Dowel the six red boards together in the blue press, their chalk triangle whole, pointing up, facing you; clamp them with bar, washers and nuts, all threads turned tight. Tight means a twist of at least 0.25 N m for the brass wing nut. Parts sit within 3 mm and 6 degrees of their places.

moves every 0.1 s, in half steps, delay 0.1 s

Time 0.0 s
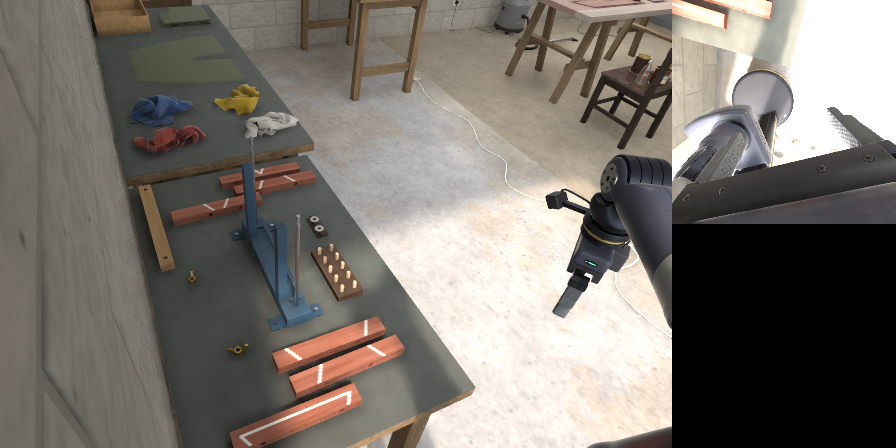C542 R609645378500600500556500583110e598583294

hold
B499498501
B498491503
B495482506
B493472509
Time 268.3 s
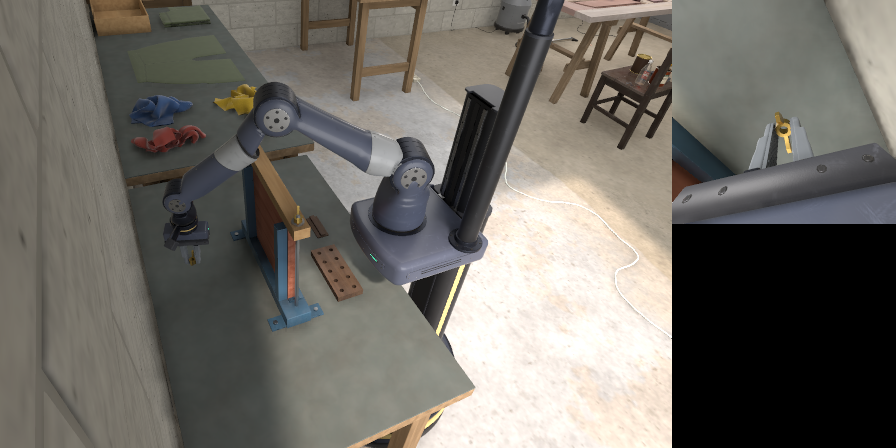C542 R416735475502600500400502492019e478615483

R534388558501534496500
R535390559499536497500
R540388560501536498500
R542390561501534498500
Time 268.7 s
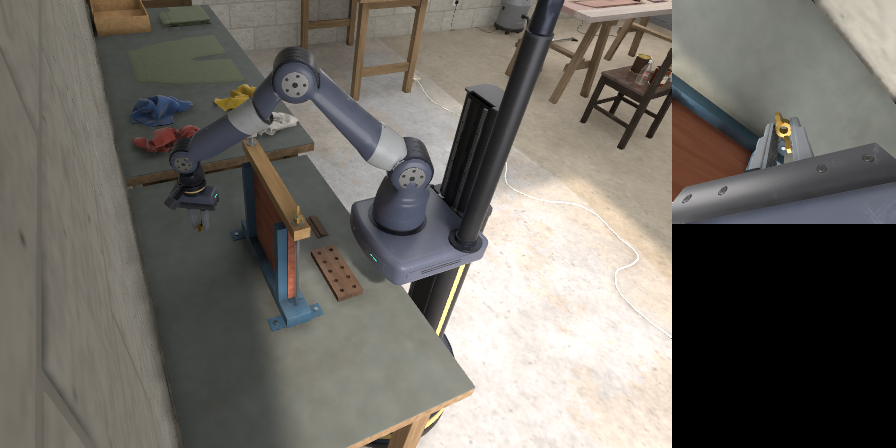C542 R422712487503600499402503519019e490598490

R541392558501534498500
R543394559502534501500
R544394560502534501500
R548396562501536503500
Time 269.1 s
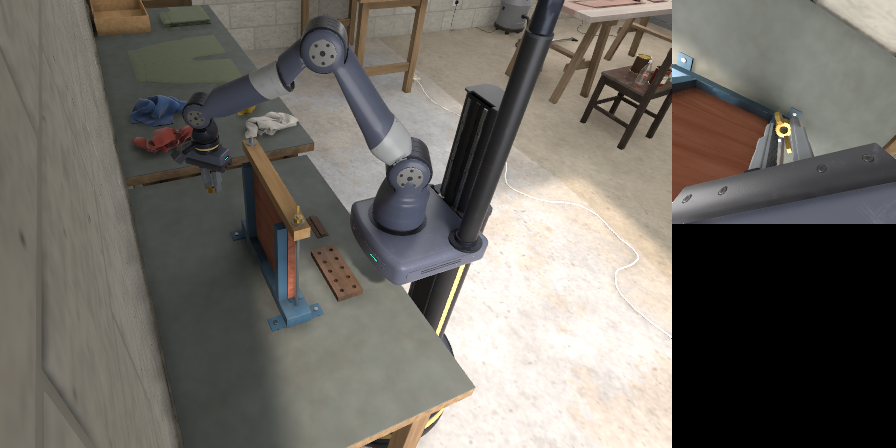C542 R431689500502600499410502543019e506585495

R550400562501536503500
R555404565502536504500
R558424562503536502500
R560444558502536501500
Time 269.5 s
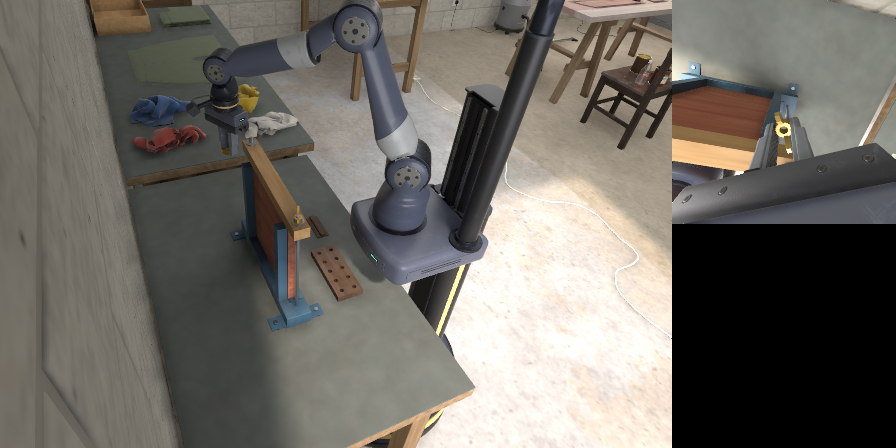C542 R442667514499600500425499566019e522576498

R550472545501528498500
R535496530499520497500
R518508516
R506510506
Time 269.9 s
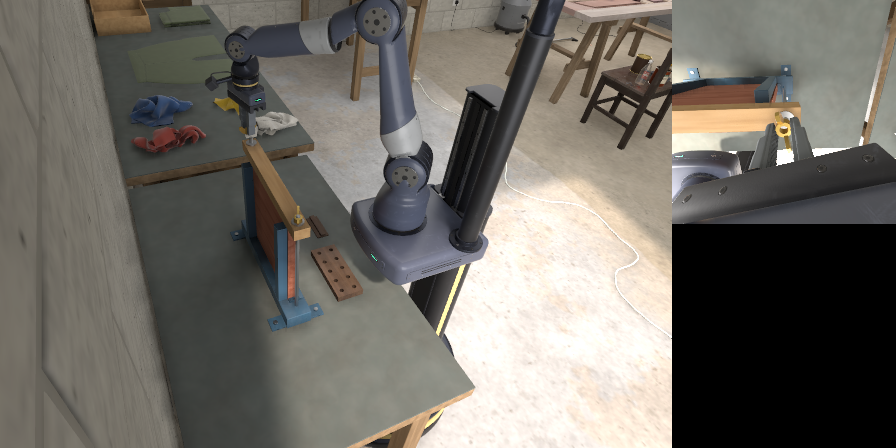C542 R452663523500600500439500579019e528574499

R502508501
hold
hold
hold
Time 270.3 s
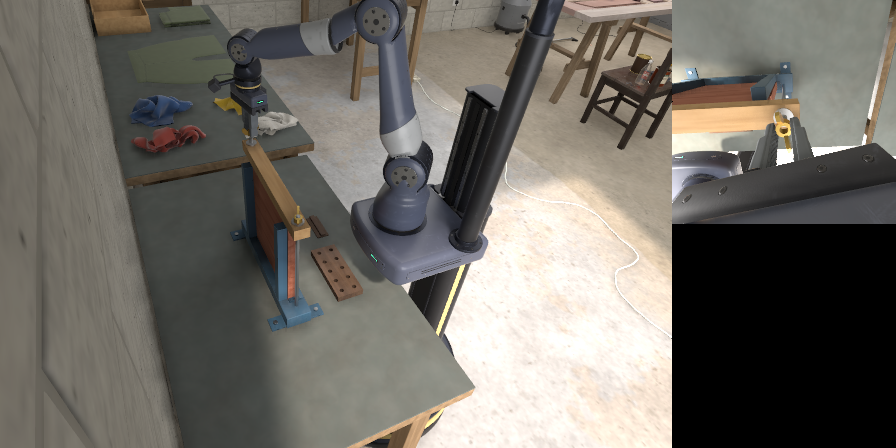C542 R452664523500600500439500579019e528574500

hold
hold
R499500497
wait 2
R502498501500502500500
hold
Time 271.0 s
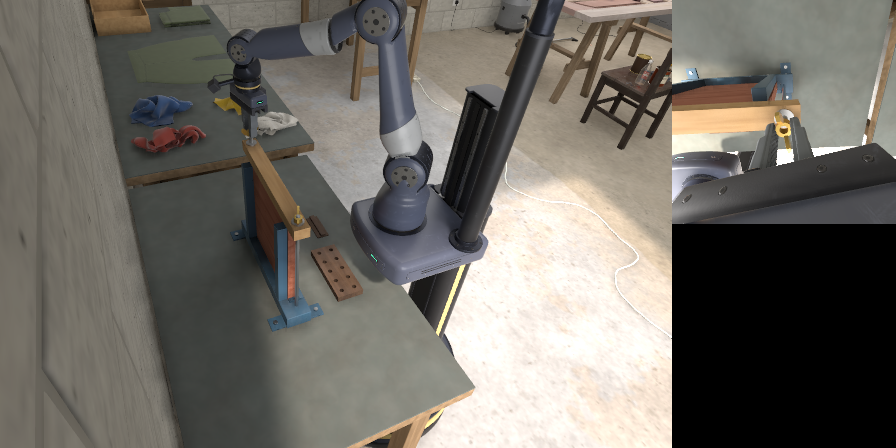C542 R452664523500600500439500579019e528574499

hold
R502504501
R502508501
R502510501
